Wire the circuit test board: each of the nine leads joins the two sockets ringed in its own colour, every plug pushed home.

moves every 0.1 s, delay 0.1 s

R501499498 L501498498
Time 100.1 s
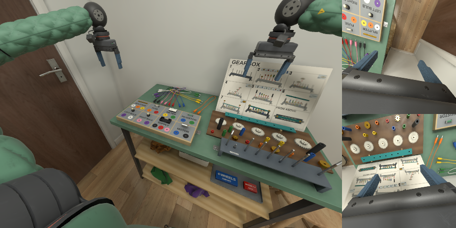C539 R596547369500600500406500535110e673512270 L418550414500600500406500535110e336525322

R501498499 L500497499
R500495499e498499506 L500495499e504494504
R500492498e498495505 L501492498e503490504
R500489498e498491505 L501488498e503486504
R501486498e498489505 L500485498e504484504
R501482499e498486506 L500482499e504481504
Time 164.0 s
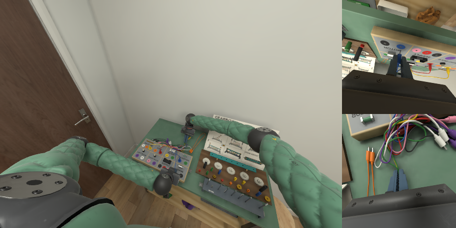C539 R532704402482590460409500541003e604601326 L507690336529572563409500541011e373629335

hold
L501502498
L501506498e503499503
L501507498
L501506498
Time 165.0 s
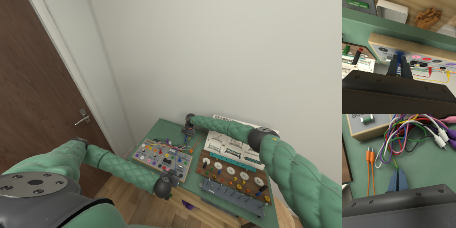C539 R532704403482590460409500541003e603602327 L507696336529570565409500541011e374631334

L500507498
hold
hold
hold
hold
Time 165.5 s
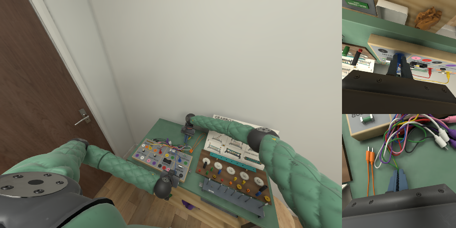C539 R532704403482590460409500541003e603602326 L507696336529570565409500541011e374631334

hold
R504497506503500499500
R507497514506500498500
R509497519508500496500
R509497520509500496500
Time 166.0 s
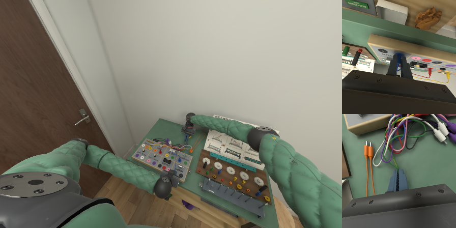C539 R533704407484592465409500541003e603601327 L507696336529570565409500541011e374631334

R509497522510500496500
R509498522510500496500
R508499522510500495500
R508499521509500495500
R506499520509500496500
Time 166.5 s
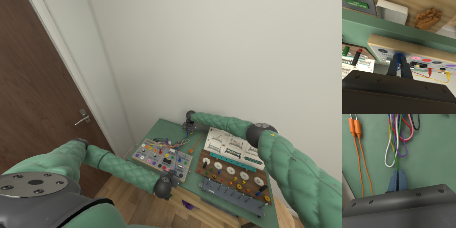C539 R538704420492598482409500541003e601597329 L507696336529570565409500541011e374631334

R506499517508500497500
R505499510505500498500
hold
hold
hold
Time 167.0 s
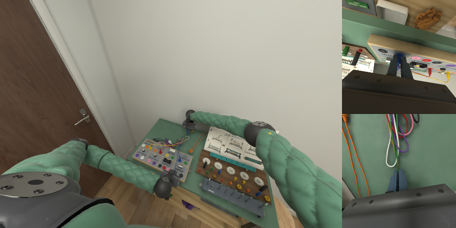C539 R539704426495599490409500541003e599596330 L507696336529570565409500541011e374631335

hold
hold
hold
hold
R502498498502497504500 L500503498
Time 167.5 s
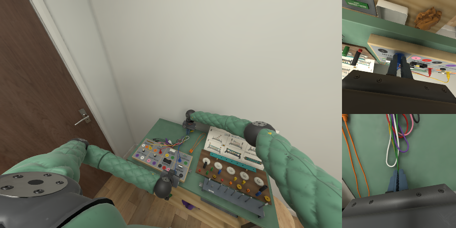C539 R539704426495599490409500541003e599596330 L507696336529570565409500541011e374631334

R501498497504493509500 L501500498498500501510
R501498495505491512500 L501499498498500501505
R500497494505489514500 L501497497
R500497494506488515500 L498488493497500502500e499491506
R499499493506489515500 L496477489494500503500e498487509
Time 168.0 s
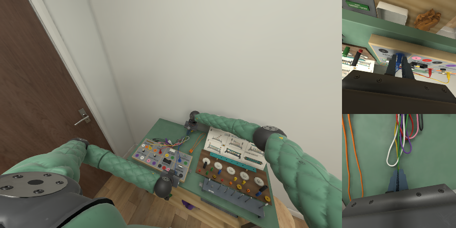C539 R539704424478597495406480526003e608599325 L507696335528572563409500541016e374631334

R498498493505489516500 L496465492490500505500e499480515
R498499494505489515500 L497460499486500507500e501475521
R499498496505490513500 L500461512484500508500e503471525
R499499495504492511500 L503465523483500508500e505469526
R500498497502495507500 L504473532483500508500e505469524
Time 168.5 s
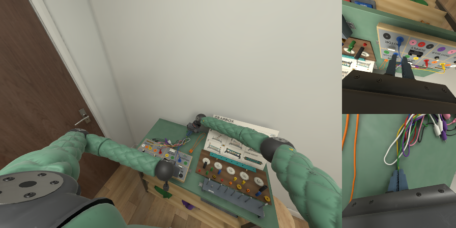C539 R537704422454589497411454505003e616608318 L506678336519588544409500541016e374621343

L504480537483500508500e506471522
L504486540483500507500e509475520
L505491541483500507500
L504495541483500508500
L504498540484500508484
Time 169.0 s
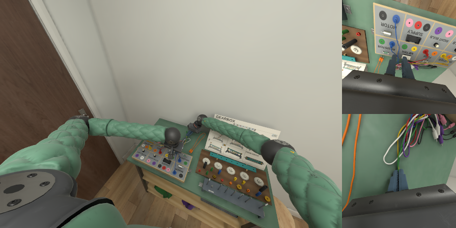C539 R538704421450587496413450502003e617610316 L507670358506599514409500541016e378607353

L504502540484500507500
L503506541483500507500
L503513537484500508500
L503520534484500508500
L502530524484500508500e536512511
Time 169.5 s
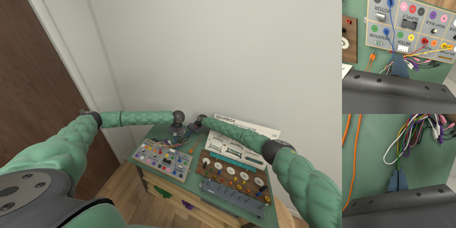C539 R537704421450587496413450502003e617610315 L509674380492598482409500541000e389605360

L501536515485500507500e535515508
L501535506490500505500
L500527500495500503500
L500515498
hold
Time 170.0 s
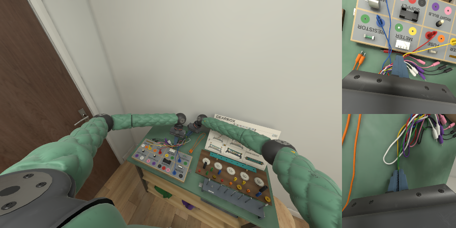C539 R537704420450587496413450502003e617610315 L509691386483591462409500541000e401612362

L500499499
hold
hold
hold
hold
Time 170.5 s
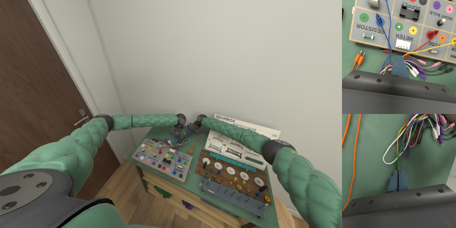C539 R537704421450587496413450502003e617610315 L509692386483591463409500541000e402613363

hold
L502501497506500497500
L503505496512500495500
L503508496517499493500
L503510496520500491500
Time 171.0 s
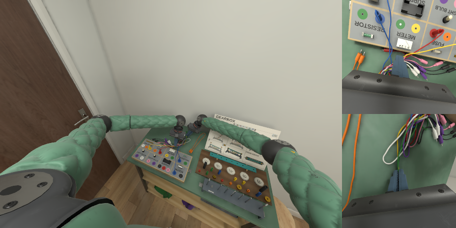C539 R537704421450587496413450502003e617610315 L510694385490597478409500541000e397613360

L502511496520500491500
L503512496517500492500
L502516497511500495500e497506495
L501518497
L501513497
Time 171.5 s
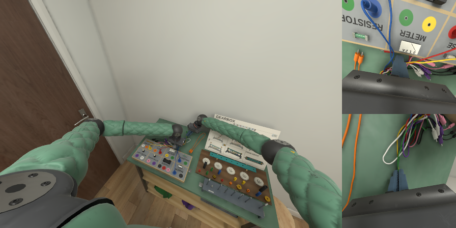C539 R537704421450587496413450502003e617610316 L511702384501600503409500541000e391615357

L500507496
L500503496
L500503496
L500502498
hold
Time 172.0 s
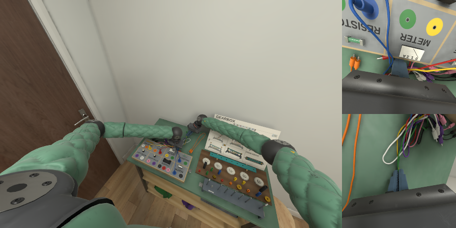C539 R537704421450587496413450502003e617610315 L511706383501600503409500541000e391617355

hold
hold
L501500501
L501500505
L502498507
